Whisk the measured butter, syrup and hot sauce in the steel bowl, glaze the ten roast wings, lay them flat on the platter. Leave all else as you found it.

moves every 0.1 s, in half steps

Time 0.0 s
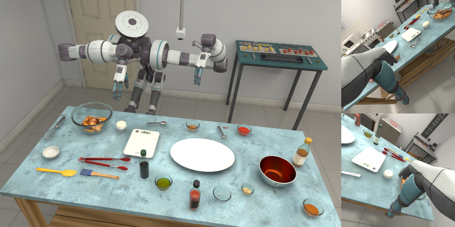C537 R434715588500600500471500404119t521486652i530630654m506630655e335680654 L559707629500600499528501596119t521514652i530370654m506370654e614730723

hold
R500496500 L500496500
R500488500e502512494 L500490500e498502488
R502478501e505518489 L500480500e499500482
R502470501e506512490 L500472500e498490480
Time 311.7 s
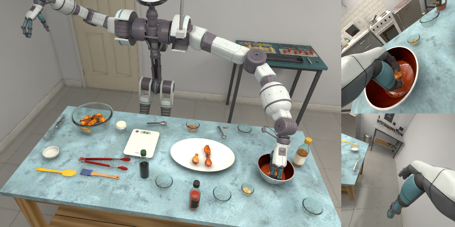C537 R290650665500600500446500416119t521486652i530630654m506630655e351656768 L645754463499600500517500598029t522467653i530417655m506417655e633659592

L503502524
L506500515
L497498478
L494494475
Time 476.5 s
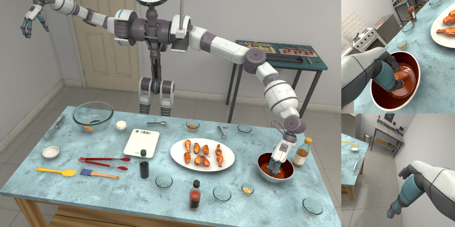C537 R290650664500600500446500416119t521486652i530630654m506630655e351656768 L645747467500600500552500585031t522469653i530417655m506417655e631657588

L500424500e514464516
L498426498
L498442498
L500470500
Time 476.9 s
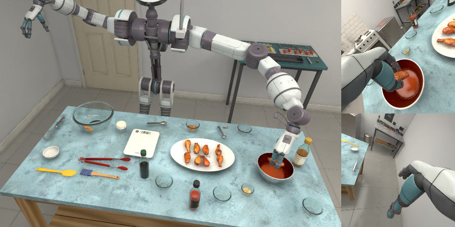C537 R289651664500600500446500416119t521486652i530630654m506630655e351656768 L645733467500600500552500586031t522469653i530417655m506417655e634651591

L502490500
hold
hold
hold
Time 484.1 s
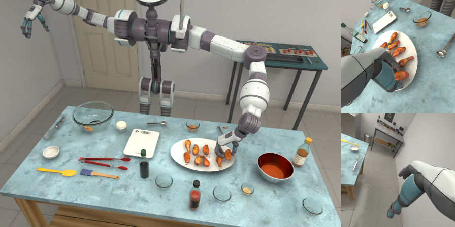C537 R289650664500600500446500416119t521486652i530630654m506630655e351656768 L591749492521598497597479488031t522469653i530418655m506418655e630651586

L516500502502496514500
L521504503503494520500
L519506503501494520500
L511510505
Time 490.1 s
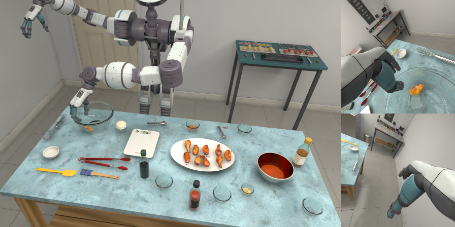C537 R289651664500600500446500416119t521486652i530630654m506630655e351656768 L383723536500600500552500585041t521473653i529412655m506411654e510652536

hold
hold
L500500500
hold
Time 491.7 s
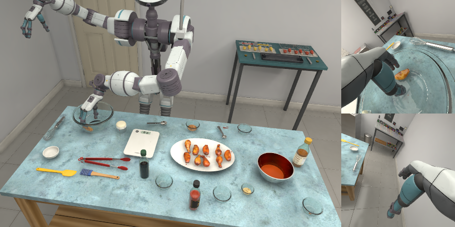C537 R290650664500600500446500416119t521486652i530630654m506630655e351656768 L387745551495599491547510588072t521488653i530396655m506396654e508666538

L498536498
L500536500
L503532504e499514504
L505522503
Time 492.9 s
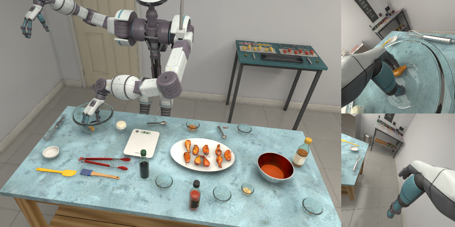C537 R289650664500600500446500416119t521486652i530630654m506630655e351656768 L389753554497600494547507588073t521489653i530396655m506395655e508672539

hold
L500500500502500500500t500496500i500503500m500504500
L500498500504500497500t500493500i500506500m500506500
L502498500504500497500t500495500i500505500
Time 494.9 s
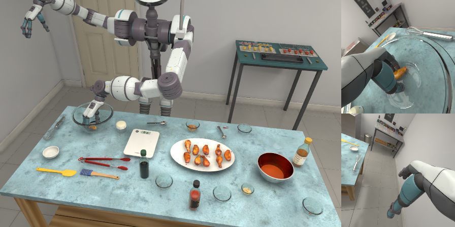C537 R290650664500600500446500416119t521486652i530630654m506630655e351656768 L389755553499600500547501588051t521478653i530407654m506407654e509673539

L497502494i500498500m499499500
hold
L500502498
hold
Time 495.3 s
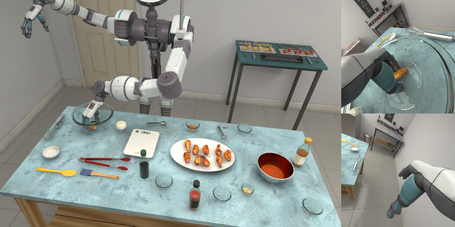C537 R289650664500600500446500416119t521486652i530630654m506630655e351656768 L389755552499600500548501588052t521478653i530406654m505407654e508672539

Li500499501m500498500
Lt500498500i500500501m500501500
Lt500495500i500504500m500504500
Li500506500
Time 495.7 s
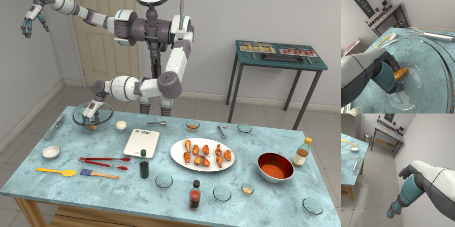C537 R290650664500600500446500416119t521486652i530630654m506630655e351656768 L389755552499600499547501588047t521476653i530407655m505409654e508672539

Lt500496500m500505500
Lt500496500i500505500m500505500
Li500506500m500505500
Lt500497500i500506500m500505500
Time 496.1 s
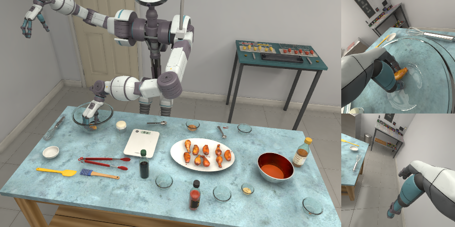C537 R290650664500600500446500416119t521486652i530630654m506630655e351656768 L389755552499600499547501588037t521471653i530413655m505415654e508672539

Lt500496500i500506500m500505500
Lt500496500i500507499m500505500
Lt500496500i500507499m500505500
Lt500501500i500503500m500505500
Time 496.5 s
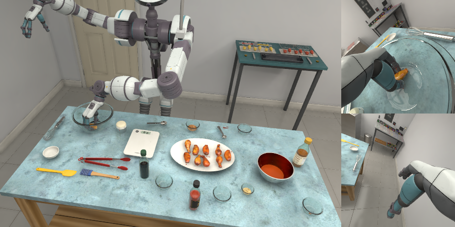C537 R290650664500600500446500416119t521486652i530630654m506630655e351656768 L389755552499600500547501588029t522469653i530419655m505420655e508672539

Lt500498500i500501500m501500500
Lt500494499i500503499m501500499
Lt501489498i500505499m500500499
Lm500502499
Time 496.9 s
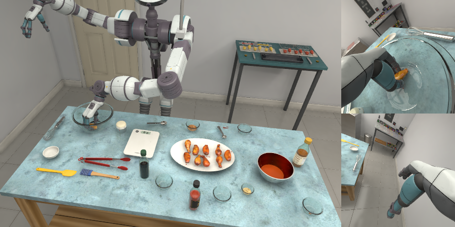C537 R290650664500600500446500416119t521486652i530630654m506630654e351656768 L389755552499600500547501588028t522467653i530419655m506419654e508672539

L500500500t501490498i500507498m500504499
L500498500
L500492500
L500484500
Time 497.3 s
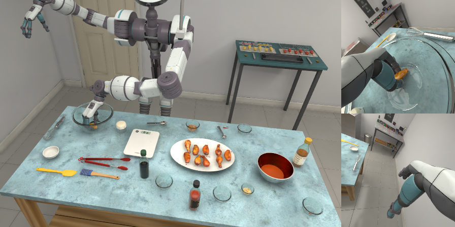C537 R289650664500600500446500416119t521486652i530630654m506630655e351656768 L389754552500600500547501588026t522467653i530420654m506420654e508671539

L500466500
L500446500
L500422500e503452490
L500408500e503440490
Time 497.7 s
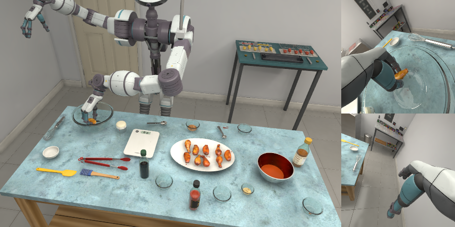C537 R290650664500600500446500416119t521486652i530630654m506630655e351656768 L389742552499600500547501588026t522467653i530420654m506421654e509666538

L503400495e507436489
L509400491e515440490
L518420483
L523442479
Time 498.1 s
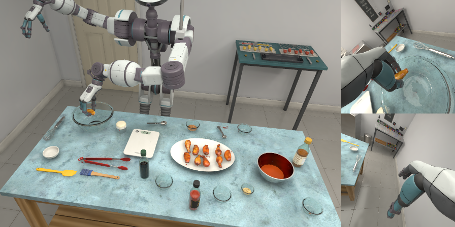C537 R289650664500600500446500416119t521486652i530630654m506630655e351656768 L391724550499600500547501588026t522467653i530420654m506421654e512654536

L518472483
hold
hold
L498500502500500498500
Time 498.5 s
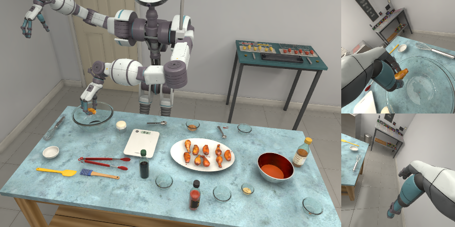C537 R290650664500600500446500416119t521486652i530630654m506630655e351656768 L393721548499600500547500588026t522467653i530420654m506421654e515653535

hold
hold
L533502489
L566502479500498500500e568494493
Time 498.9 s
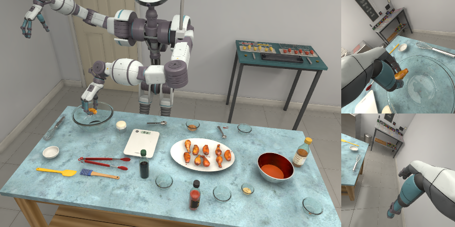C537 R289651664500600500446500416119t521486652i530630654m506630655e351656768 L397721547500600500547500588026t522467653i530420654m506421654e517652535

L602502465500496500500e606492493
L620500461498496502500e623490497
L631502457498494500500e638492503
L631502457e639492511
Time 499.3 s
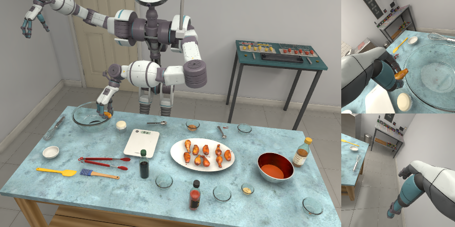C537 R290650664500600500446500416119t521486652i530630654m506630655e351656768 L421722540499600498544502590026t522467653i530420654m506421654e540651534

L629500456500496500500e638490521
L627502458500494500500e639490529
L629502458e637492537
L629500458498494500500e636490546
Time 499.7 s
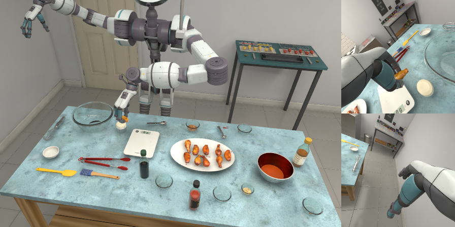C537 R289650664500600500446500416119t521486652i530630654m506630655e351656768 L447722531499600498542503591026t522467653i530420654m506421654e568649540

L629502458e633492554
L629502458500494500500e630492561
L629500458e625492569
L630502460500494498500e620494576
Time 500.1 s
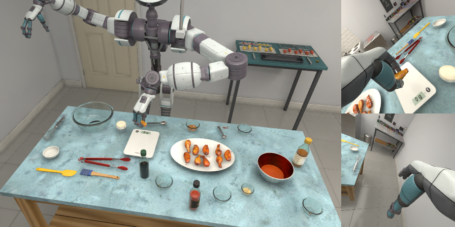C537 R290650664500600500446500416119t521486652i530630654m506630655e351656768 L473722523499600497539503592026t522467653i530420654m506421654e595648552

L629500456498494500500e613492583
L627502456498494500500e605492586
L629502458498496500500e597494589
L629500458498496500500e590496592
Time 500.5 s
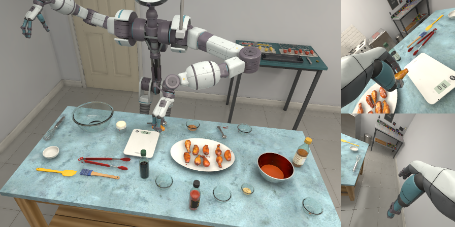C537 R290650664500600500446500416119t521486652i530630654m506630655e351656768 L499722514499600495536505593026t522467653i530420654m506421654e617646569

L629502458498494500500e582496592
L629502458498494500500e571498591
L627502458498494500500e563498588
L629500456e554500585
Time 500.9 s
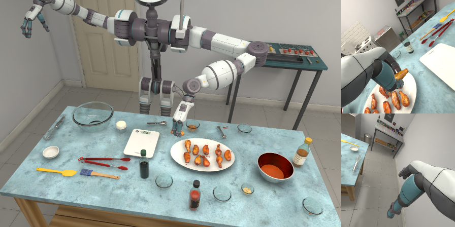C537 R290650664500600500446500416119t521486652i530630654m506630655e351656768 L525723505498600494532506595026t522467653i530420654m506421654e632646588

L629500456498496500500e545500578
L629502456498494500500e541500573
L629502456498494500500
L629502458498494500500
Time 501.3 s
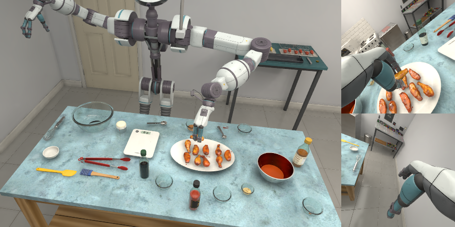C537 R290650664500600500446500416119t521486652i530630654m506630655e351656768 L552723496498600493529507595026t522467653i530420654m506421654e640646603

L629502458
L627502458498496500500
L629502456498494500500
L629504456498494498500
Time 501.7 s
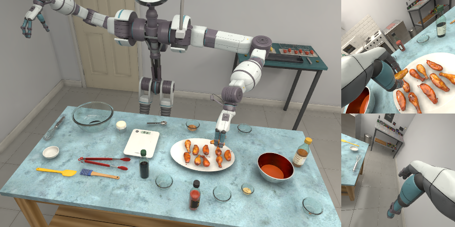C537 R290650664500600500446500416119t521486652i530630654m506630655e351656768 L578723488498600493526508596026t522467653i530420654m506421654e644646612

L629508458498494498500
L629508458498494500500
L629512458498494500500
L629512456496496499500
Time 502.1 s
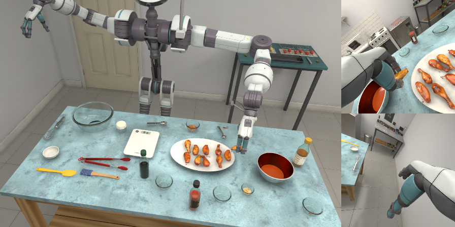C537 R290650664500600500446500416119t521486652i530630654m506630655e351656768 L604725479498600491522509597026t522467653i530420654m506421654e645647615

L629514456496496499500t502491498
L629516458498494498500
L629516458498494500500e490498471
L627518458498494498500
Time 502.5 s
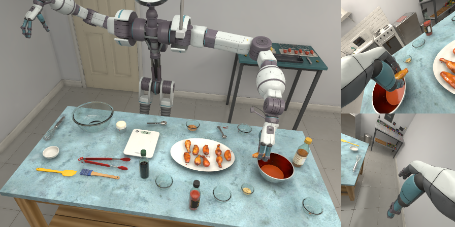C537 R290650664500600500446500416119t521486652i530630654m506630655e351656768 L630729471498599490519510598026t523467653i530419654m506421654e644647611

L617524459496496499500
L599546470496496499500
L564566481494498499500
L531580492494500499500
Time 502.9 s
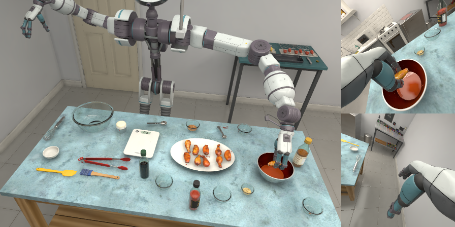C537 R290650664500600500446500416119t521486652i530630654m506630655e351656768 L647738465498599487517513598026t523467653i530419654m506421654e640649603

L508582501494500499500
L500570502
L498556502e492516483
L500544500e491514481
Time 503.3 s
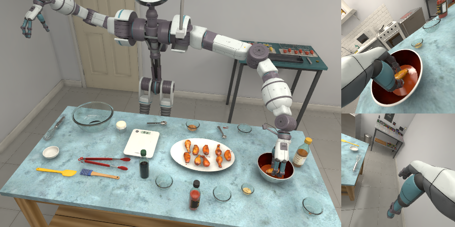C537 R290650664500600500446500416119t521486652i530630654m506630655e351656768 L648751465498599485517515597026t523467653i530419654m506421654e638654599

L498526500e495506491
L500510500t500491498
hold
hold
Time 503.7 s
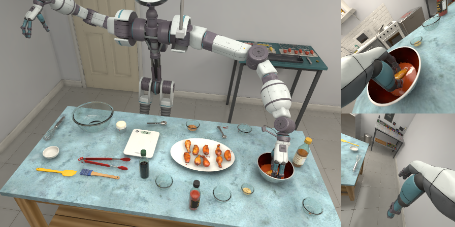C537 R290650664500600500446500416119t521486652i530630654m506630655e351656768 L648754465498599485517516597026t522467653i530419654m506421654e637655598

hold
hold
hold
hold
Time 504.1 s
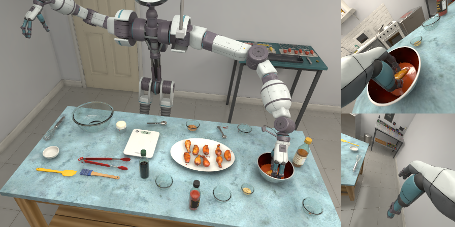C537 R290650664500600500446500416119t521486652i530630654m506630655e351656768 L648754465498599485517515597026t522467653i530419654m506421654e637655598

hold
Lt500496499i500502499m500499500
Lt499503500i500495500m500493500
Lt499507500i500491500m500490500
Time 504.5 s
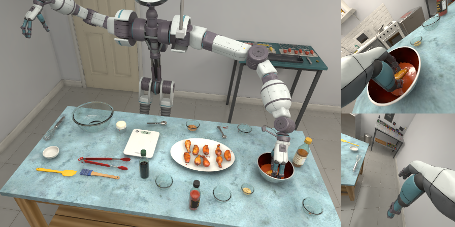C537 R289650664500600500446500416119t521486652i530630654m506630655e351656768 L648754465498599485517516597031t522468653i530417654m506417654e637655598

Lt500508500i500492500m500491500
Lt500505500m500495500
Lm500499500
hold
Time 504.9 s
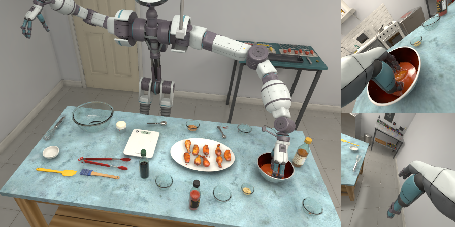C537 R289650664500600500446500416119t521486652i530630654m506630655e351656768 L648754465498599485517516597044t521474653i530410654m506410654e637655598

L498500500502500500500
L492504501510498499500
L488508502518496499500
L488508500522496497500
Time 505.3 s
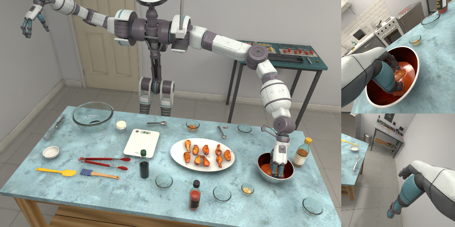C537 R290650664500600500446500416119t521486652i530630654m506630655e351656768 L647754466499600493516508598043t521474653i530410654m506410654e636654596

L490508499520496497500
L494506499512498498500
hold
hold
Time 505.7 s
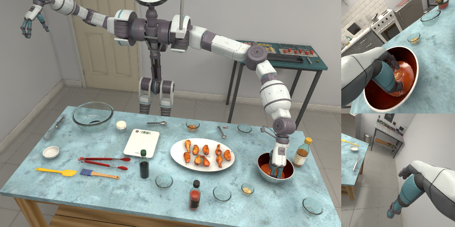C537 R289651664500600500446500416119t521486652i530630654m506630655e351656768 L646755466500600500515500599043t521474653i530410654m506410654e634654592

hold
Li500501500
hold
hold
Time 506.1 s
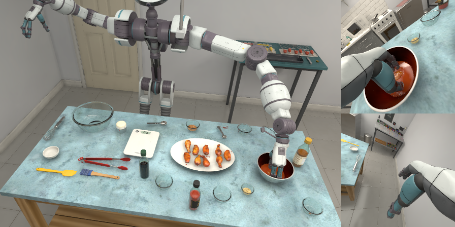C537 R289651664500600500446500416119t521486652i530630654m506630655e351656768 L646755466500600500515500599044t521474653i530410654m506410654e634654592

L500502500t500499500
L500500500t500496500i500503500m500504500
Lt500495500i500504500
Li500504500m500505500
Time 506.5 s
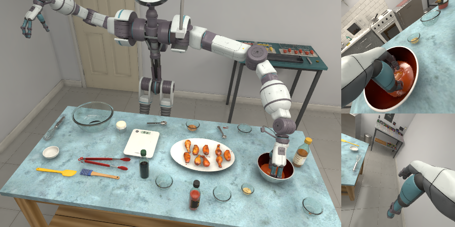C537 R290650664500600500446500416119t521486652i530630654m506630655e351656768 L646755466500600500515500599037t521470653i530413654m506414654e634653592

L500502500t500497500i500504500m500505500
Lt500497500i500504500
Lt500497500i500504500m500505500
L500502498t500501500i500504500m500499500
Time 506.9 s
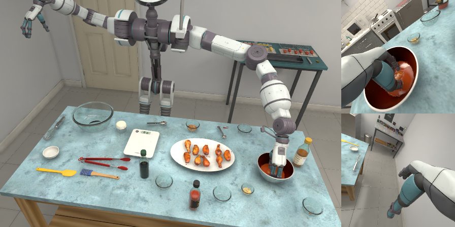C537 R289650664500600500446500416119t521486652i530630654m506630655e351656768 L646755466500600500515500599031t521469653i530417654m506418655e634654592

L499500490i500504500m500499500
L498498486i500504500
L501498510t500496500i499500500m500502500
L505498534t501492499i500501499m500503499
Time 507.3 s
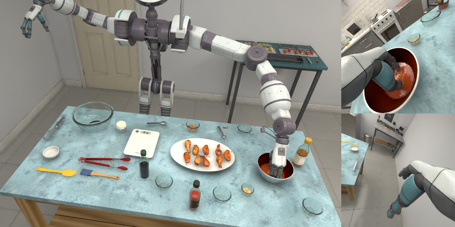C537 R289650664500600500446500416119t521486652i530630654m506630655e351656768 L645755466500600500515500599030t521469653i530419655m506417655e634654592

L503498510i500501499m500503499
L496500468t500494499i500503499m500503499
L496502482
L502506526e515486524
